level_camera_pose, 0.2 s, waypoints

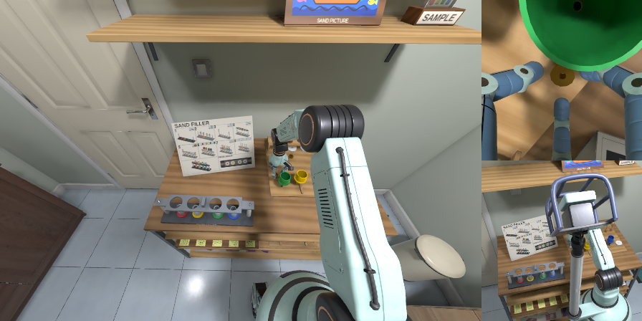R 198 716 521, 9 99 -5, -100 9 -2, 42, tips 0 -29 147, 25 15 147, -25 15 146. Base. Head 0 50. Camera 768, 0 76 64, 100 0 0
R549679380509599495400509498042t500500500i500500500m500500500 B500500500 E500500

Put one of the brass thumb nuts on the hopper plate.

R549686381509599495400509499041i501500500 E499500
